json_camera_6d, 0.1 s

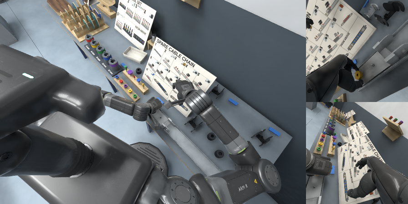R 125 -34 701, 1 31 95, -19 -93 30, 76, tips 15 1 124, 24 92 126, 7 92 125, -10 41 66, -22 39 60. L 9 47 860, -13 27 95, -76 59 -27, 18, tips 15 -23 124, 15 -68 126, 7 -45 63, -10 -42 56, -22 -42 51. Base. Camera 817, -3 -46 -88
{"right": {"position": [0.125, -0.034, 0.701], "rotation": [-0.982, 0.180, -0.050, -0.186, -0.935, 0.302], "gripper": 0.076, "thumb": [0.015, 0.001, 0.124], "index": [0.024, 0.092, 0.126], "middle": [0.007, 0.092, 0.125], "ring": [-0.010, 0.041, 0.066], "little": [-0.022, 0.039, 0.060]}, "left": {"position": [0.009, 0.047, 0.860], "rotation": [0.639, 0.759, -0.127, -0.759, 0.594, -0.268], "gripper": 0.018, "thumb": [0.015, -0.023, 0.124], "index": [0.015, -0.068, 0.126], "middle": [0.007, -0.045, 0.063], "ring": [-0.010, -0.042, 0.056], "little": [-0.022, -0.042, 0.051]}, "base": [0.000, 0.000, 0.000]}

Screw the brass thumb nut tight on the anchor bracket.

{"right": {"position": [0.125, -0.034, 0.701], "rotation": [-0.982, 0.180, -0.049, -0.186, -0.935, 0.303], "gripper": 0.077, "thumb": [0.015, 0.001, 0.124], "index": [0.024, 0.092, 0.126], "middle": [0.007, 0.092, 0.125], "ring": [-0.010, 0.041, 0.066], "little": [-0.021, 0.039, 0.060]}, "left": {"position": [0.009, 0.048, 0.859], "rotation": [0.639, 0.759, -0.127, -0.759, 0.593, -0.269], "gripper": 0.024, "thumb": [0.015, -0.020, 0.124], "index": [0.015, -0.074, 0.126], "middle": [0.006, -0.044, 0.070], "ring": [-0.010, -0.040, 0.061], "little": [-0.021, -0.041, 0.055]}, "base": [0.000, 0.000, 0.000]}
